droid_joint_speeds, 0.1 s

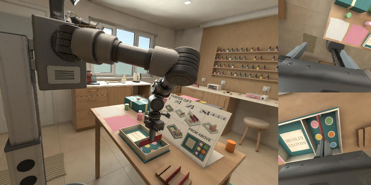R joints 81 50 -115 110 -62 -16 150, 425 -344 70, 0 0 -100, -4 -100 0, 2. L joints -18 138 24 112 -67 40 139, 428 428 468, 0 0 -100, 0 -100 0, 110. Torso joints 853. Base. Camera -28 -772 466, 60 76 -22, 79 -60 8

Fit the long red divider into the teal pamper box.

[-0.08, -0.02, 0.00, -0.07, 0.06, -0.03, -0.06, 1.00, 0.01, 0.00, 0.00, 0.01, 0.00, 0.00, 0.01, 0.00, 0.000, 0.000, 0.000, 0.00]
